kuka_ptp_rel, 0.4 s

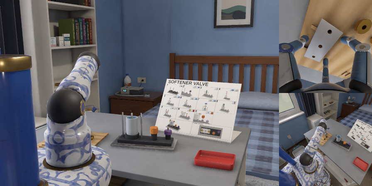R joints -18 67 35 61 -37 62 -138, 561 343 28, 0 0 -100, -98 -18 0, 92, tips 0 -58 147, 46 27 146, -44 26 146. Torso joints 564. Base. Camera -643 -573 510, 89 42 -19, 42 -91 -2

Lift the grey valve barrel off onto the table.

PTP_REL {A1 4.61, A2 -7.97, A3 0.19, A4 6.26, A5 3.25, A6 1.51, A7 5.42}
GRIP(89.6)
SET_thumb({thumb_x 0.0, thumb_y 2.3, thumb_z 0.0})
SET_middle({middle_x -1.3, middle_y 0.0, middle_z 0.3})
